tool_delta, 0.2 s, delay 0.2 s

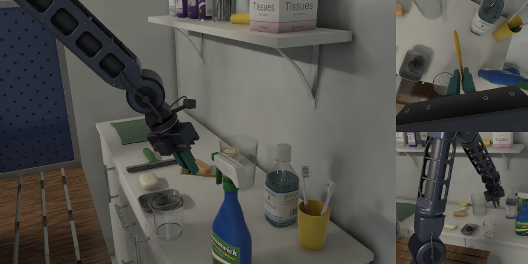R -31 400 838, 40 91 14, 77 -25 -59, 10. Camera 586, -1 34 94, 100 3 0

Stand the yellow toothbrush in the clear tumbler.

R448482444499472468490
